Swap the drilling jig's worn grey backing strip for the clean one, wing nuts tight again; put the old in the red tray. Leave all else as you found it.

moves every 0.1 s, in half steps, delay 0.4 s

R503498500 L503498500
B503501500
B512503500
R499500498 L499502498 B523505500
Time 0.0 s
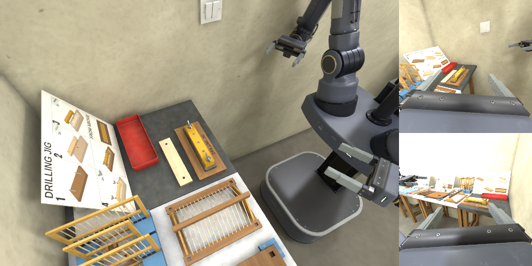C551 R581622447438507422422497562110e623543472 L586615327426507567567521572110e671546301

B534507500
B545510499
B553512499
B560513499
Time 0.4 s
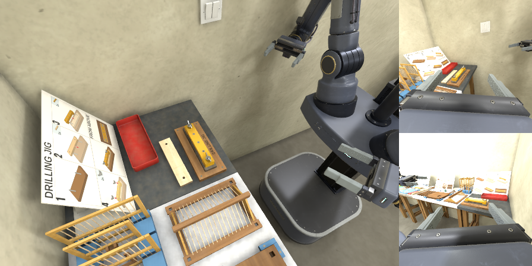C551 R580622446438507422422497562110e621543471 L584615326426507567567521572110e670546300

B563513500
B567514499
L499500498 B565514499
B564514499
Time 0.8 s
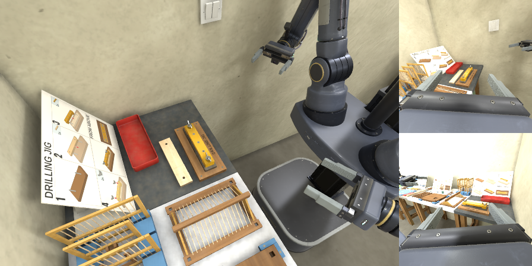C551 R563622433438507422422497562110e607543460 L567615313426507567567521571110e655546289

B558513500
B551511500
B543510500
B533507499
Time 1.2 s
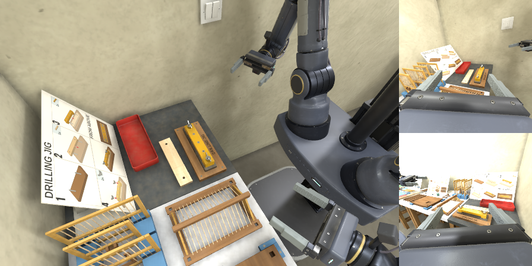C551 R540622417438507422422497562110e585543444 L544615297426507567567521571110e632546272

B521505499
B508502500
hold
hold
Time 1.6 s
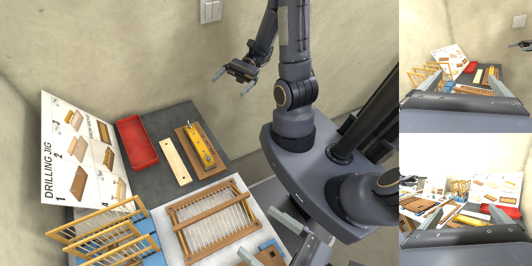C551 R524622404438507422422497562110e567543430 L528615284426507567567521571110e615546259

hold
hold
hold
hold
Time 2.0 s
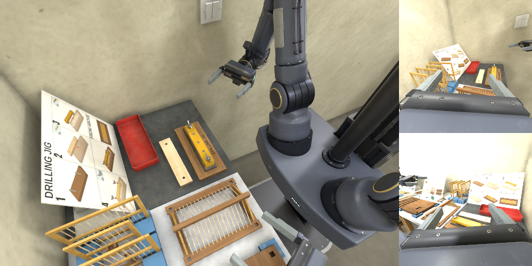C551 R522622403438507422422497562110e563543427 L526615282426507567567521571110e610546256

R511500488511484509460 L501500529487516506460
R519502472525466519460 L501502560475536513460
R527504462538450530460 L500504588465554520460
R533504460544440538500 L504506597457564525460
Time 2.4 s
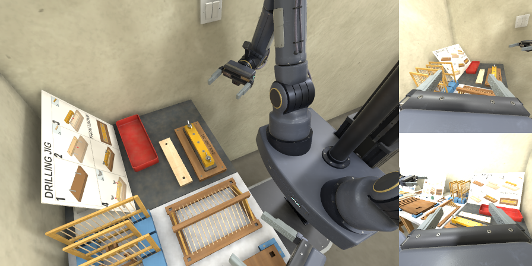C551 R521622402438507422422497562110e563543427 L525615282426507567567521571110e610546256

R535506466544436545500 L508510599453568528461
R535506473540434547460 L512512594453570530500
R533506484536434548470 L515514585455570534500
R530506494534432549500 L514516576459570536500
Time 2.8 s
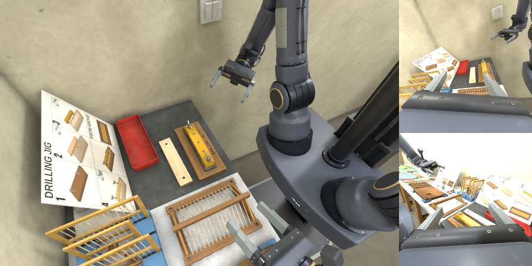C551 R525623396459516410411473536102e563542424 L525616296447515584580540544081e606547256

R524508503531432551500 L512520570460570538500
R517508507527432552500 L509524562460570538500
R510510515523430550500 L506526557461570539500
R504512519521428551500 L502528555463572541500
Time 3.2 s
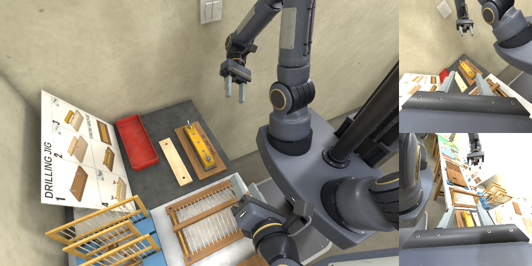C551 R532625391495535406422440481050e566539417 L527619315487538592575564484049e597547259

R494514523518430551500 L494528551465570541500
R487516526516428550500 L488530550468570542500
R477518526514426549500 L483532549468570542500
R468520527513424550500 L478536552467572543500
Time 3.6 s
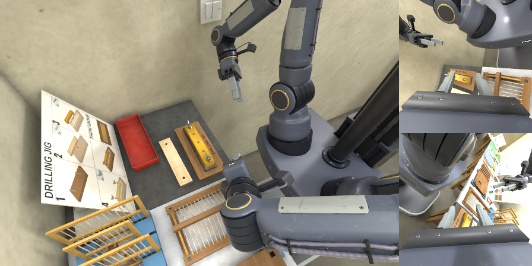C551 R535627393523556420470426439050e568537414 L528624328518563575533568435049e585548266

R460520526513424550500 L473536556468572542500
R453522523512422548500 L469538561469572543500
R447522518511424544500 L465538566471570542500
R437522515511422544500 L466536570471570542500
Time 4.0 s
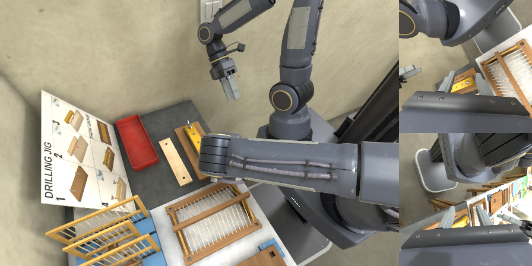C551 R531631399536575444532434432050e569537414 L525631339527585545475551418049e574550277

R431524509513422542500 L472530558477554533500
R426524503513422542500 L480520541484538523500
R422524496513420542500 L489512522490522514500
R420524490513422540500 L495504511496510508500
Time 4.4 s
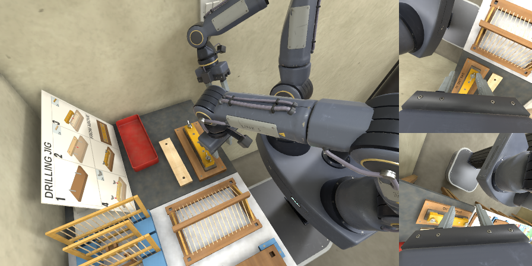C551 R519636404532590471583459462050e567538416 L517640352514598513424519438049e566553295

R437520490511440529500e474514518 L501500502
R457514491508458521500e481512515
R478506496505476514500 L504498499500500500500
R490500497503488508500
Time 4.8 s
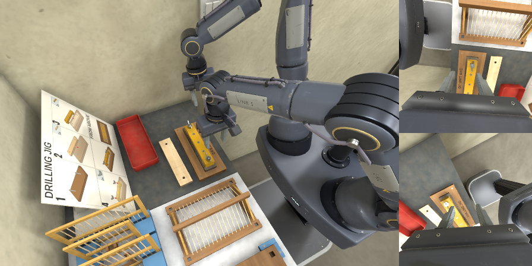C551 R503641404513599493598488515050e561540420 L513644360501600500409501458049e564555308

hold
R502500499 L502500499
hold
hold
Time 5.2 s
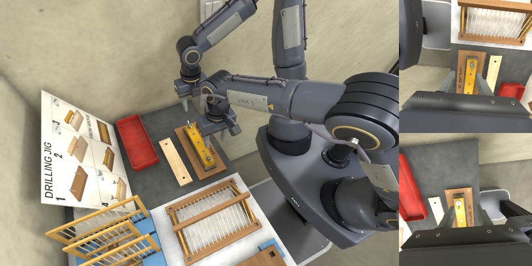C551 R494644403501600500591500541050e557543422 L513644360500600500409500459049e564555308

hold
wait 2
R504496499 L506496498
hold
hold
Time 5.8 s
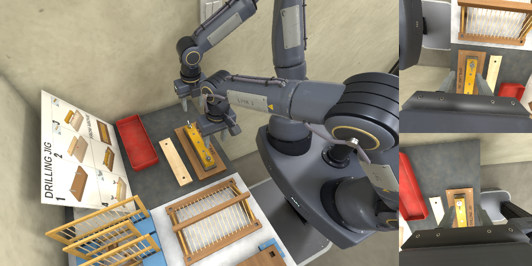C551 R494644403500600500591500542050e557543422 L513644360500600500409500459049e564555308

R503498498
hold
R503502498 L500504497
R499524488 L497526495
R497548478 L491550491
R495566472 L488566489
R497568475 L489566491
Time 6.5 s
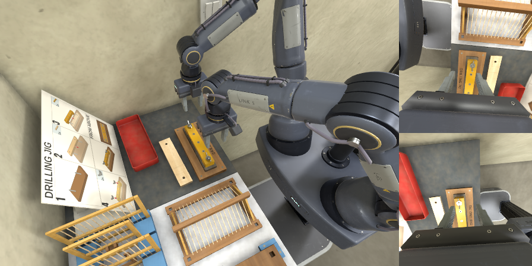C551 R494644402500600500591500541050e558542422 L514644360500600500409500459049e564555308

R500560483 L495560493
R503546490 L501548494
R508524487 L509524489
R518506480 L519506482
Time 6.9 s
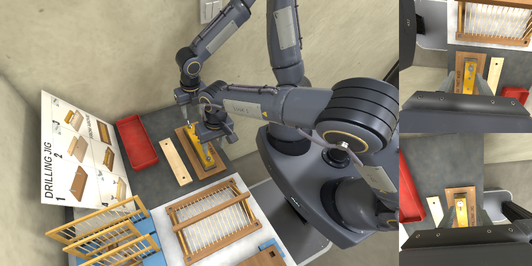C551 R493653399500600500591500541050e550546425 L512653359500600500409500459049e561558309

R535498480 L534496479
R546496490 L545498488
R544496511 L542498512
R534498535 L534498535
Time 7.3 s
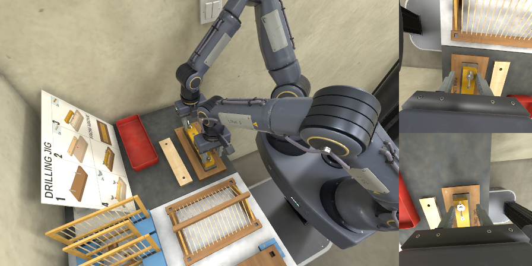C551 R494663396500600500591500541050e542551427 L511663357500600500409500459049e557562310

R511498551 L513498550
R488498552 L489498554
R466498538 L467498540
R456498521 L456498521
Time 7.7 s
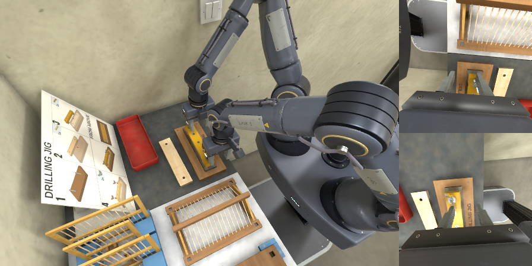C551 R501663394499600500591500542051e547548426 L518663356500600500409500459050e561558308

R459498490 L459498490
R470498465 L470498465
R491498448e474512501 L491498448
R518498441 L516498442
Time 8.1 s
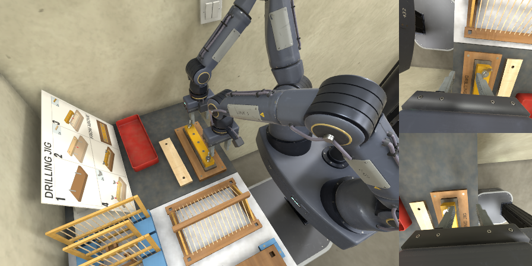C551 R499662404500600500591500542050e549548427 L517662365500600499409500458049e559561315

R538496454 L538498454
R550496477 L550498474
R547498511 L547498511
R534498535 L534498535
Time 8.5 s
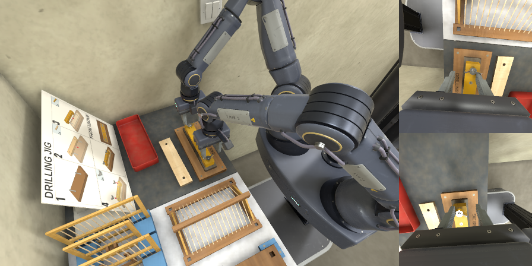C551 R493663400500600501591500541050e543551428 L511662361500600500409501459049e557563312

R511498551 L511498551
R488498552 L489498554
R467498540 L467498540
R454498522 L455498519
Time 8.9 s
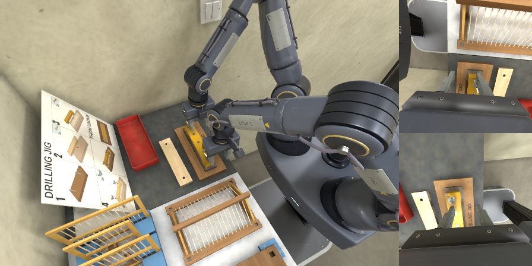C551 R501662394499600500591500541051e546548426 L518662355500600500409500459050e561557308

R457498491 L458498488
R470498465 L470498465
R492498447 L489498446
R518498441 L513498442
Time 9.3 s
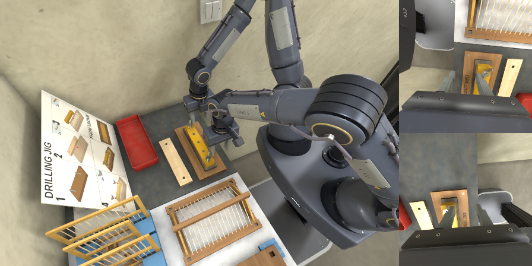C551 R499662404500600500591500542050e549547427 L517662365500600499409500459049e559561315

R538496454 L539498451
R550496477 L550498477
R546498510 L547498511
R534498535 L534498535
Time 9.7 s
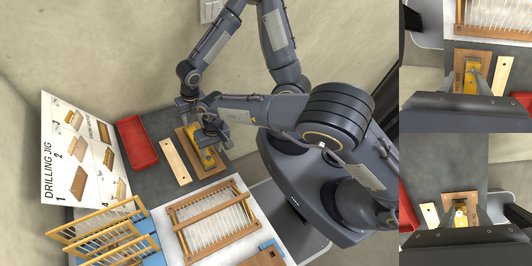C551 R493662400500600501591500541050e543550428 L511662361500600500409501459049e557562312

R511498551 L513498550
R489498554 L488498552
R467498540 L466498538
R456498521 L455498519
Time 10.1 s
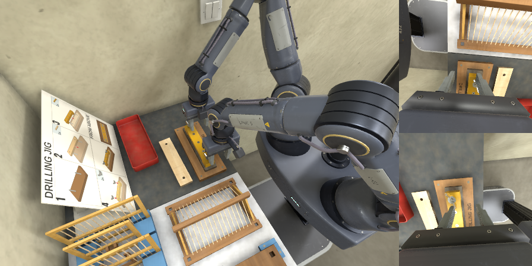C551 R501662394499600500591501541051e547547425 L518662356500600500409500459050e561557308

R458498488 L459498487
R470498465 L470498465
R492498450 L492498447
R516498442 L516498442
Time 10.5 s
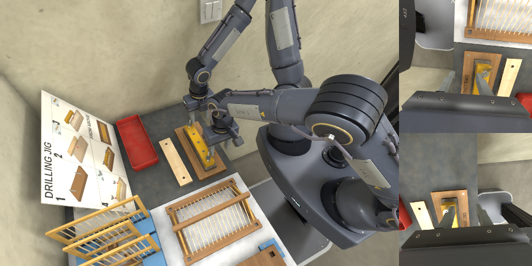C551 R499662404500600500591500542050e549547427 L517662365500600500409500459049e559561315

R538498454 L537498452
R552498476 L549498476
R547498511 L547498511
R534498535 L537498535
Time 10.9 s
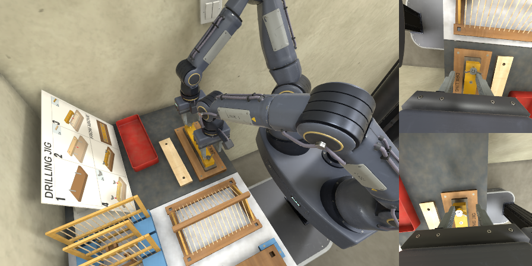C551 R493662400500600500591500541050e544550427 L511662361500600500409501459049e557562312

R511498551 L513498550
R489498554 L488498552
R467498540e489514520 L465498541
R453498520 L456498521
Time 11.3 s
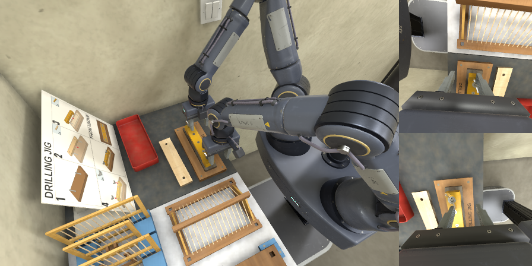C551 R501662394499600500591501541051e547547425 L518662356500600500409500459050e561557308

R458498488 L460500489
R469498463 L469498463
R493498449 L492498447
R519498443 L514498444
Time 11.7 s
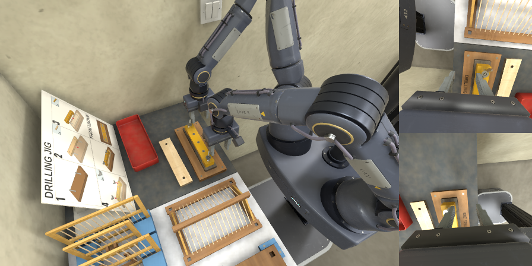C551 R499662404500600500591500542050e549547427 L517661365500600499409500458049e559561315

R538496456 L538500454
R544496476 L543498475
R515500494 L515500494
R479504505 L479504505
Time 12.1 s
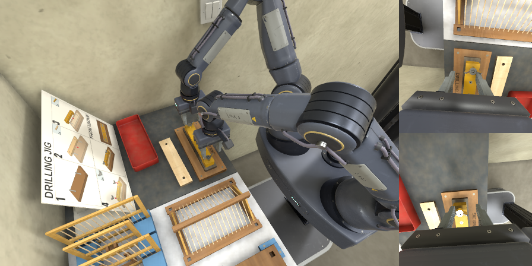C551 R493662399500600500591500541050e543550428 L511661361500600500409500459049e557562312

R458506513 L458508513
R460506516500500500492 L459506514500500500492
R476504512500500500500 L476504512
R492502503500500500460 L493502505500500500460
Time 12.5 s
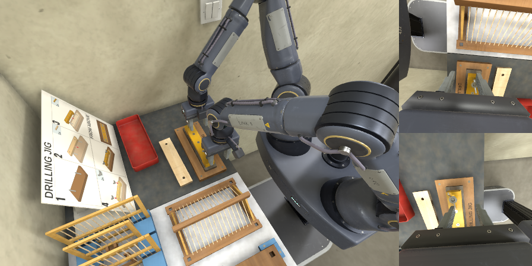C551 R499661393499600500591500541050e545548426 L517661354500600500409500459049e560558307

R502500499500500500460 L503500500500500500460
R503498498500500500461 L503500498501500502470
hold
hold
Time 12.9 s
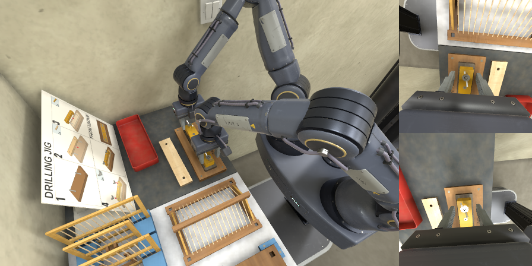C551 R491663396500600500591500541050e540552427 L509663357500600500409500459044e556563310

L504500499
R503498500501496502500 L504500499500496500500
R503498500500470500500 L504500499500470500500
R504498499500444500500 L504498499500444500500
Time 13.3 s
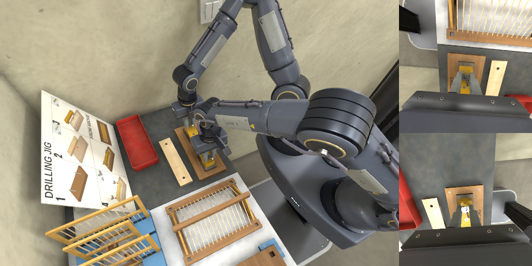C551 R491663396500600500591500541017e540552428 L508663357500600500409500459017e556563310

R503496500500434500500 L504496499500434500500
R503494500500440500500 L503494500500440500500
R503494500500462500500 L503494500500462500500
hold
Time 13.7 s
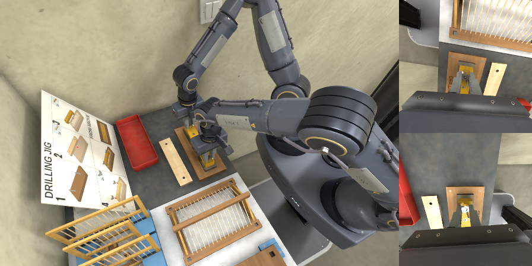C551 R491663396500600500584500554017e540552428 L508663357500600500416500446017e557563311

hold
hold
R503480498 L502482499
R500466503 L499466496
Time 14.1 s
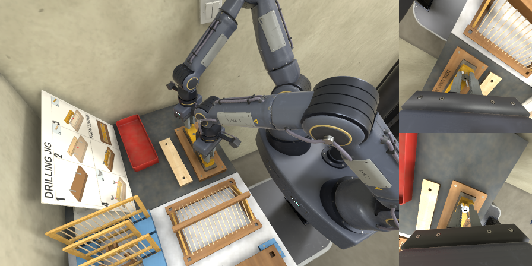C551 R491663396500600500561500579017e540553429 L509663357500600500439500421017e559561314

R491462526 L480462482
R478476552 L457472467
R469512568 L436486450
R469546571e474538536 L424500441
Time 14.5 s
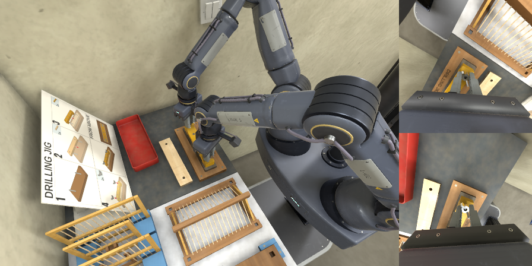C551 R491660396500600500561500579017e541552429 L508660357500600500439500421017e559561314

R475570559 L420516439
R484578543 L420526439500500500500
R493566522 L422534440
R501546504 L428542446
